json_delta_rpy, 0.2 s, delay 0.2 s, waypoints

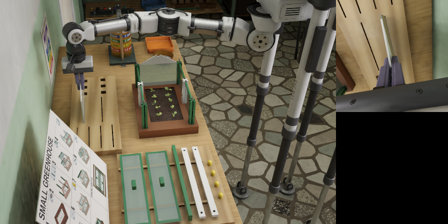R 939 -12 145, 0 0 -100, 100 -1 0, 3. Base. Camera 830 1316 1013, -14 -78 -61, -99 17 1

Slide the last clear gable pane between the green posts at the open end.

{"arm": {"position": {"x": -16.0, "y": 2.3, "z": 79.3}, "rotation": {"roll": 0.0, "pitch": -0.4, "yaw": -6.1}, "grip": 0.00}, "base": {"forward": 0.3, "left": 0.0, "turn_left": 0.0}}
